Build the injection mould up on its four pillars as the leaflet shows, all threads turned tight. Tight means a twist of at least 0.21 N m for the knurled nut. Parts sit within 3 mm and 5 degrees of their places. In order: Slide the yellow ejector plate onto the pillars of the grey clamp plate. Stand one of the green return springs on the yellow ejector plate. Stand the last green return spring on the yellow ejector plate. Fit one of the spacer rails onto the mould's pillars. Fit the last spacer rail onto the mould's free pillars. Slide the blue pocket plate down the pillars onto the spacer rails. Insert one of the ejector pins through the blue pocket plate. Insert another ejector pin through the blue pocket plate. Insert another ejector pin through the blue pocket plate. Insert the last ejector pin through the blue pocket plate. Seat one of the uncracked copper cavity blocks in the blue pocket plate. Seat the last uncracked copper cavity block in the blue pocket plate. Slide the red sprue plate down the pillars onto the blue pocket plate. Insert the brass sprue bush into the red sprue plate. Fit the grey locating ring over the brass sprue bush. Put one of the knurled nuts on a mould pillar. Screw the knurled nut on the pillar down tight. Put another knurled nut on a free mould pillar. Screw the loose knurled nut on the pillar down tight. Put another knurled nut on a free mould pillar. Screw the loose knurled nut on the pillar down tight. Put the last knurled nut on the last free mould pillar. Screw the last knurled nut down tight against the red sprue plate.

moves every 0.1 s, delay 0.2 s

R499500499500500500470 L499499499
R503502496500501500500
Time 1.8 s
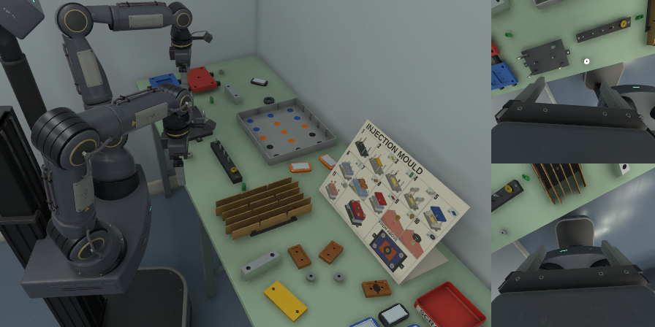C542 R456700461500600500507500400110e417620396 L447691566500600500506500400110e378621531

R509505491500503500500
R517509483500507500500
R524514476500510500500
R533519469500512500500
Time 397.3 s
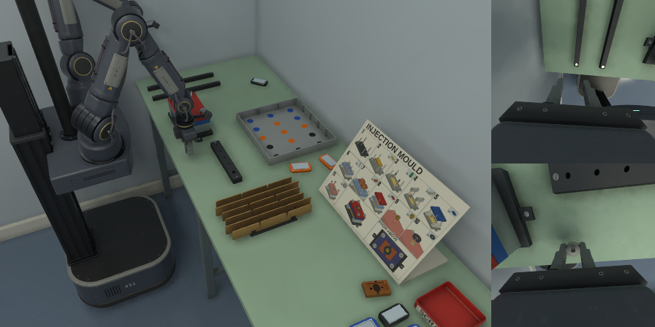C542 R445757548500600501542500409025e412627538 L383729669500600500542500409037e326623642

R498466520500471500500
R498476524499465500500
R498478530499458500500
R497478533500453500500
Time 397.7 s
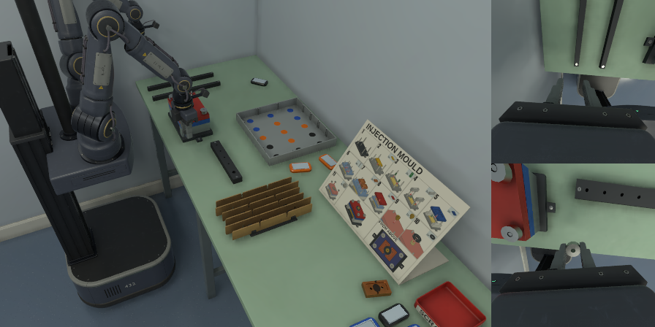C542 R445740554500600501564501423025e400621530 L382729669500600500542500409037e326623642

R497481535501450500500
R497485535500450500500
R497489535500450500500e506504511
R497492535500450500500
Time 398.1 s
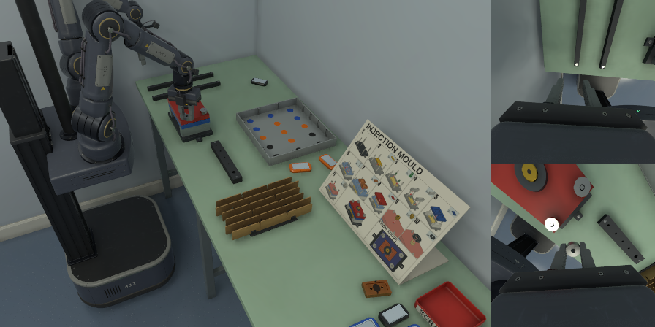C542 R444731568500600500598500479025e400621528 L382729669500600500542500409037e326623642

R497495535501450500500
R497496535501450500500
R497497535501449499500
R497497535501450499500
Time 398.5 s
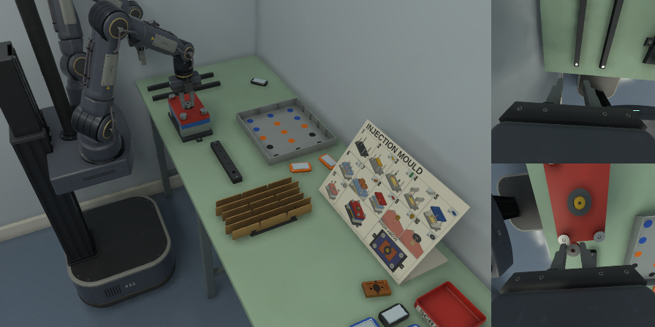C542 R443728583500600500587500550025e404623533 L382729669500600500542500409037e326623642

R497497535500449500500e513510518
R498496535500450500500e513511519
R497496536500448500500e514512519
R497497535501449500500e515513518
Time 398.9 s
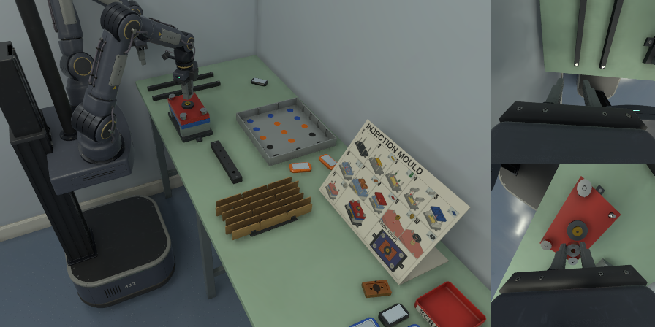C542 R442727598500600500532500595025e409627539 L383729669500600500542500409037e326623642

R497497533501452500500
R498497530501457499500
R498499524501464499500
R498503518500472500500
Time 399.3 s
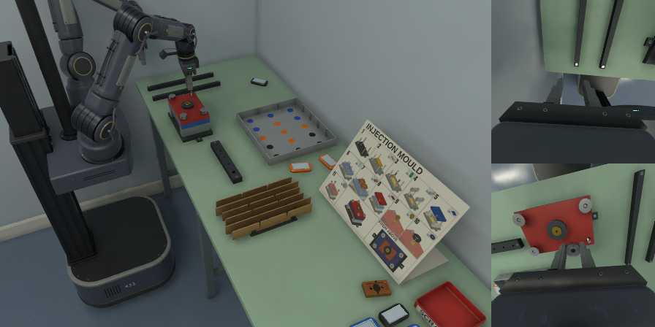C542 R442725613500600500460500592025e416632547 L382729669500600500542500409037e326623642

R499509510500484500500
R499514504500492500500
R499510500
hold
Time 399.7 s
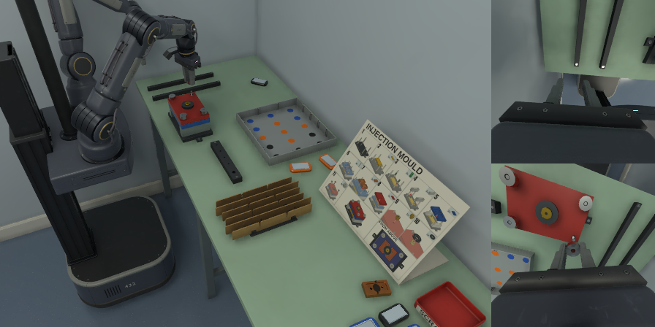C542 R441727621500600500427500568025e419637552 L382729669500600500542500409037e326623642

hold
hold
hold
R500499499
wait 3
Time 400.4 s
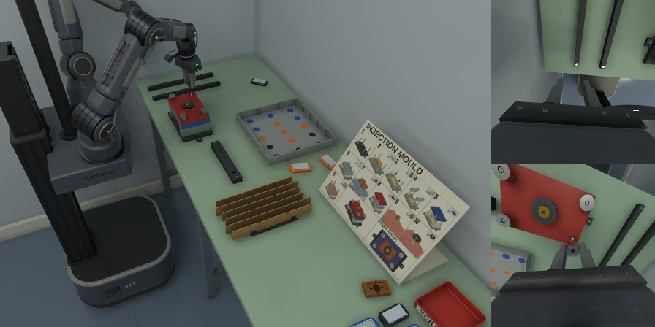C542 R441730622500600500425500566025e420638553 L382729669500600500542500409037e326623642

hold
R500504498
R501510498
R501513498
R500512499
R500511499
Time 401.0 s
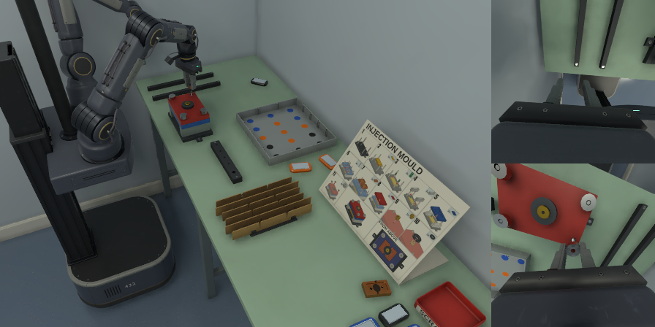C542 R442733621500600500425500567025e421639554 L382729669500600500542500409037e326623642

R500509499
R500505499
hold
hold
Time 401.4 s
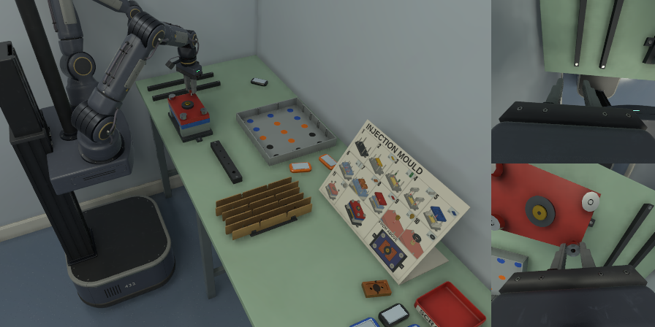C542 R442737622500600500425500567025e422640555 L382729669500600500542500409037e326623642

R500503499
R500505499
R500504499
R500501498501504500500
R500500498501524500500
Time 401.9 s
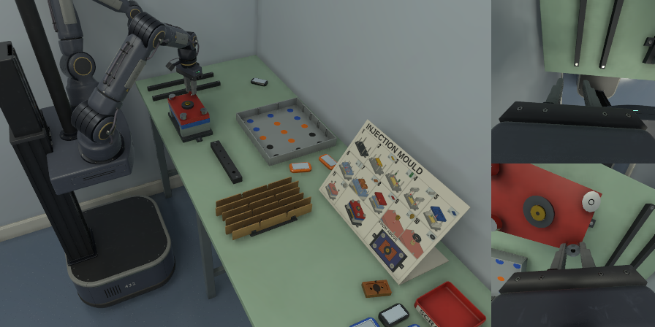C542 R441739622500600500425500566025e422641556 L382729669500600500542500409037e326623642

R501500498500546500500e486495508
R501500498500557500500
R501500498500559500500
R501500498500560500500
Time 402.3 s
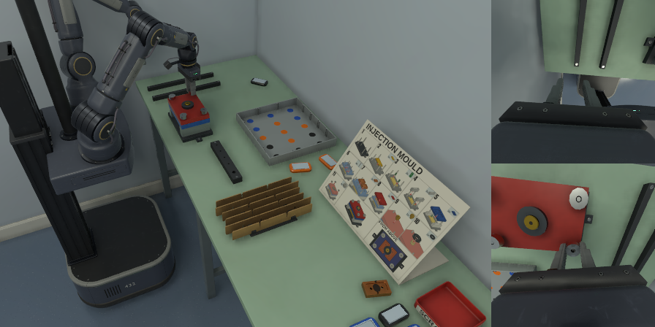C542 R441739622500600500451500587025e420640557 L382729669500600500542500409037e326623642

R501500497500560500500e481496512
R500500497500561500500
R500500497500561500500
R500500497500561500500
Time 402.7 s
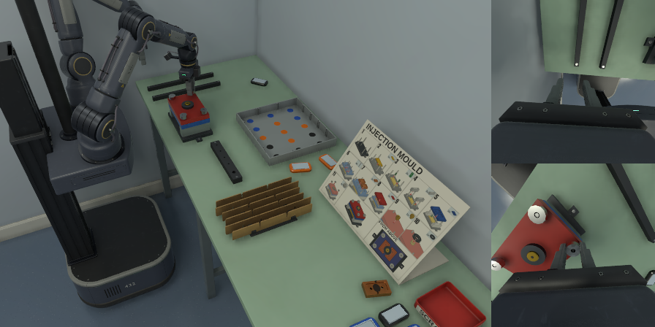C542 R441739622500600500533500595025e413638562 L382729669500600500542500409037e326623642

R500500497500560500500e481500513
R500500497500560500500
R500500497500560501500
R500500497500561501500e480504514
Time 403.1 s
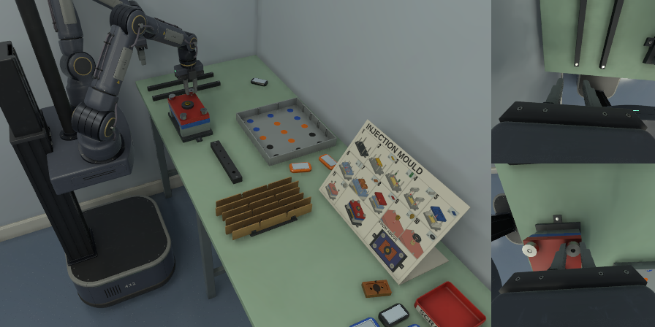C542 R441739622500600501593500536025e405637567 L382729669500600500542500409037e326623642

R500500497500560500500
R499500497500561500500
R499500497500560501500
R499500497500561501500
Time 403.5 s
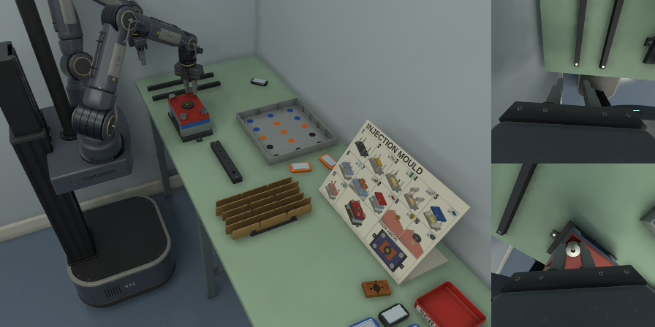C542 R441739622500600501588500453025e397638572 L382729669500600500542500409037e326623642

R499500497500561501500e481509516
R499500498500559501500
R499500498500560500500
R499500498500561500500
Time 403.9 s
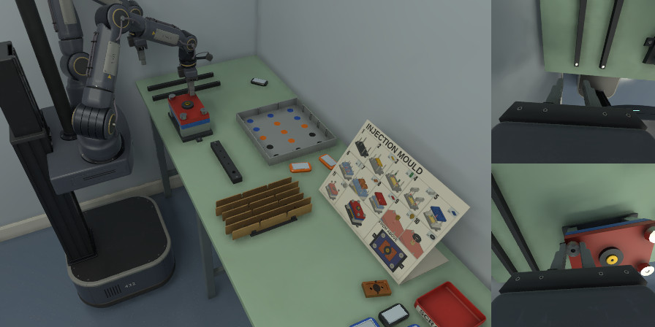C542 R441739622500600501522500403025e389641577 L383729669500600500542500409037e326623642

R499500498500561501500
R500500498500560501500e484515514
R500500498500556500500
R500500498500537500500
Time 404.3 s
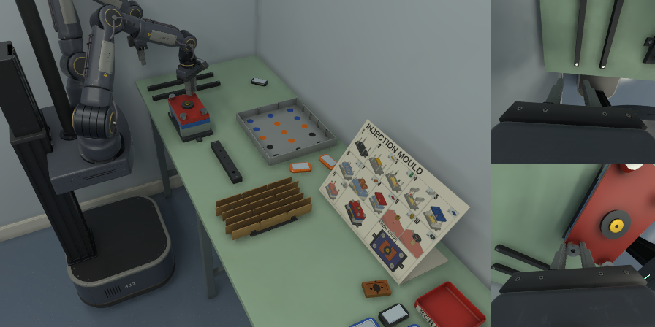C542 R441739622500600500441500419025e383645583 L382729669500600500542500409037e326623642

hold
hold
hold
R500500498500500500512
